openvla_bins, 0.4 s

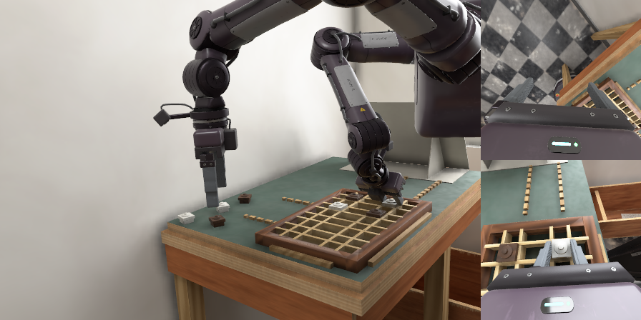R 415 108 1165, 54 52 66, 73 9 -67, 37. L -44 56 794, 8 97 22, 8 -23 97, 110. Base. Camera 462, -8 -97 -22

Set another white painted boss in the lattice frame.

128 129 128 129 128 128 113 128 128 128 128 128 128 255 128 128 128
